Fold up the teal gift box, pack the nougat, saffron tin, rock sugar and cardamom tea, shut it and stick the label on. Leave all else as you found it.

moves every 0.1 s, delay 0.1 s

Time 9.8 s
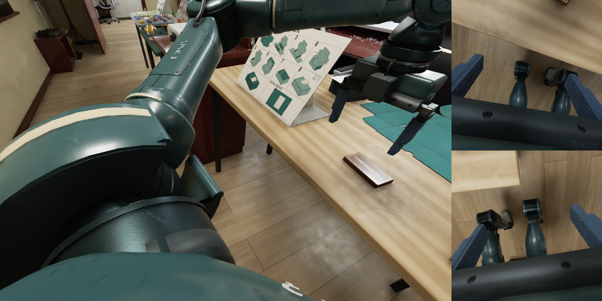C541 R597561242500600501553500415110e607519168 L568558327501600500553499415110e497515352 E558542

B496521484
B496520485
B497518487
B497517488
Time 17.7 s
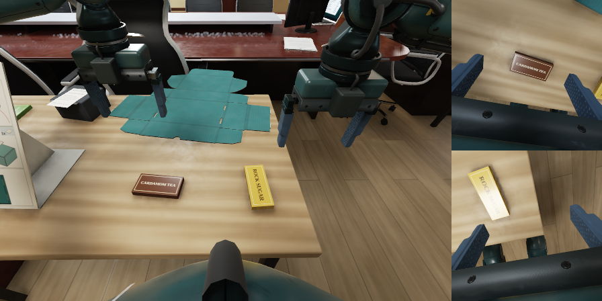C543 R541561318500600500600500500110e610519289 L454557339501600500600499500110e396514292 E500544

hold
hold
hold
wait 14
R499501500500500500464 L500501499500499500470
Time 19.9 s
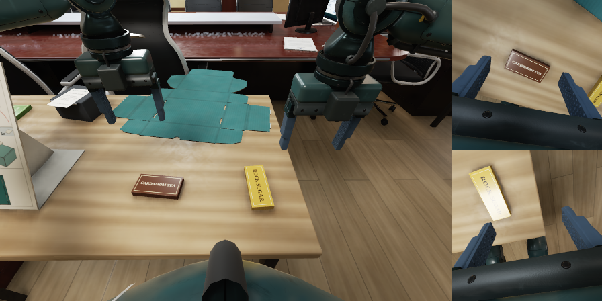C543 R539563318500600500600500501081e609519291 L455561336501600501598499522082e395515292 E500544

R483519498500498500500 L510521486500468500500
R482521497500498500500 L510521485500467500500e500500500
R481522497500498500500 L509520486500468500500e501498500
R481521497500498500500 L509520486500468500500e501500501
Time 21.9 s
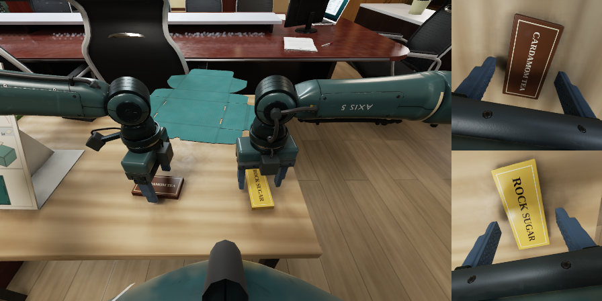C543 R520596320500600500600500507074e593533304 L462597321500600500511500599080e395523294 E500544

R500509504 L496509500
hold
hold
R500500500500500500460 L499503500499500500460
R500500500500500500460 L499503500499500500460
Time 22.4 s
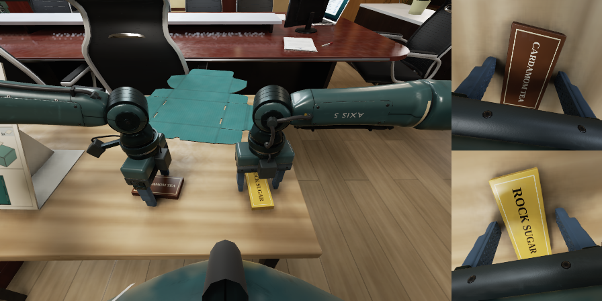C543 R520598321500600500600500507074e593534304 L461598321500600501511499599080e394524293 E500544

R500500500500500500460 L499503499499500501460
R500500500500500500460 L500503499499500501460
R500500500500500500460 L500503498499500500460
R500500500500500500490 L500503498499500500490
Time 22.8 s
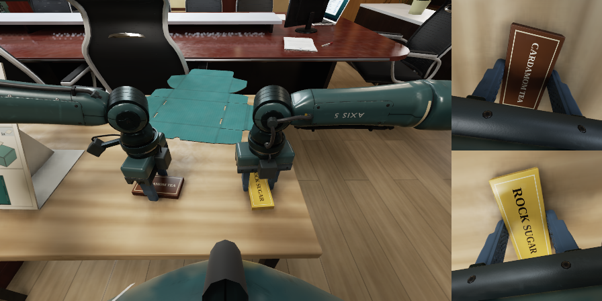C543 R520598321500600500600500507050e593534304 L461598322500600501511499599055e394524293 E500544

R500500500500500500490 L500503498499500500490
R500500500500500500490 L500503498499500500490
L500503498499500500490
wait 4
R499495500500508500500e499495500 L499497498
R499490499500517500500e501491499 L497491497
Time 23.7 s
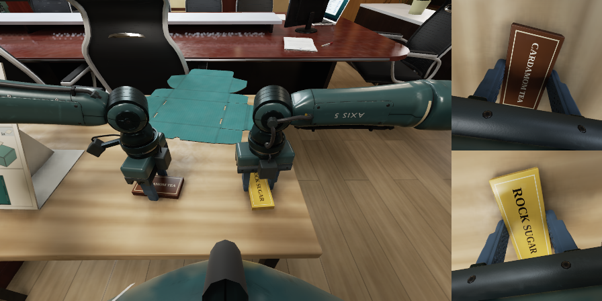C543 R520597321500600500600500503049e593533304 L460598321500600500511500599054e394524293 E500544

R499487496500525500500e500490499 L491486494500498500500
R499488492500530500500 L483487490501497500500
R497491486500533500500 L475492486500497500500
R496496482500533500500 L471497483500498500500
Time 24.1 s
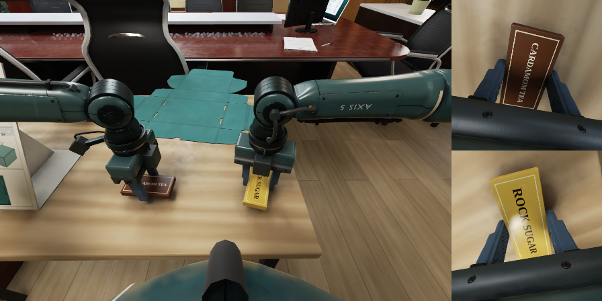C543 R519593317500600500593500463049e593530304 L454593317500600500508500600054e387523287 E500544

R495498479500533500500 L469499482500498500500
R495499478500533500500 L469499482500497500500
R495500478500533500500e495494501 L469499482499497500500
R496500479500533500500 L470499482499498501500
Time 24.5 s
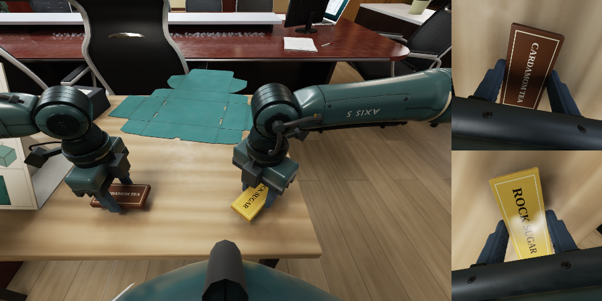C543 R517593308500600500565500424049e592528304 L441593310501600500504500600054e376526272 E500544

R496500478500534500500 L469499482500498501500
R496500478500534500500 L470500482500497500500
R495501480500533500500 L475506485
R496504482500531500500 L481511489
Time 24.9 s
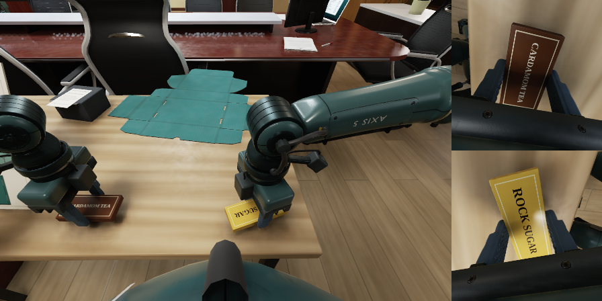C543 R515593300500600500522500402049e590527305 L428594303501600500500500600054e369532257 E500544

R498511487499522500500 L490513494500499501500
R499517491499512500517e495506503 L496511498500499501518
R499513495 L500507500
hold
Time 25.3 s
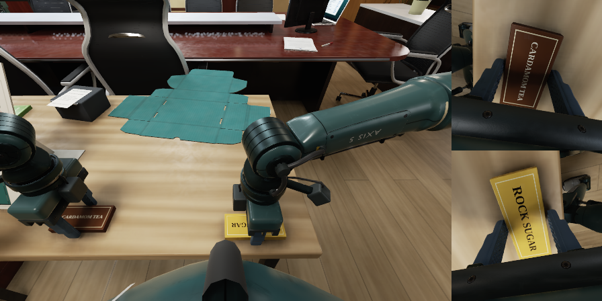C543 R515598295500600500500500400063e588529306 L426598301500600500500500600069e368534254 E500544

hold
hold
hold
R499485503501493500500 L500484503501510500500
R498471508502484499504 L501470507502520500500
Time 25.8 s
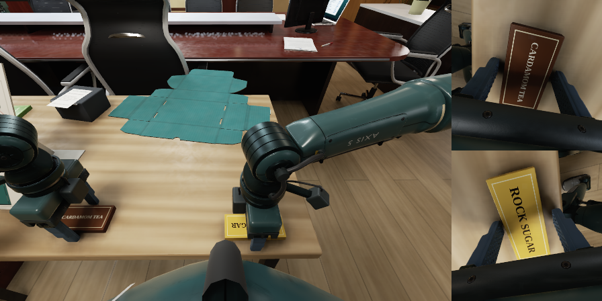C543 R514596295500600500504500400066e588528306 L426596301500600501505499600072e368534254 E500544

R494469521503477499500 L502469520503527500497
R490476537503472499500 L504477536503532501500e509481524
R486486550503471499500 L506487551503534501500
R484495556503472498500 L507494559503534501500
